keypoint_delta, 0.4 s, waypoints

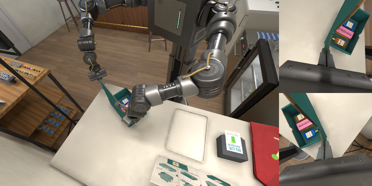R -305 669 563, 15 93 -35, -91 -1 -42, 2. L -113 669 319, -29 93 23, 62 0 79, 2. Base. Camera 852, -7 80 59, 100 8 0

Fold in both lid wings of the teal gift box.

R527500507471500485476501499 L513501524479498477494499479 B500500500
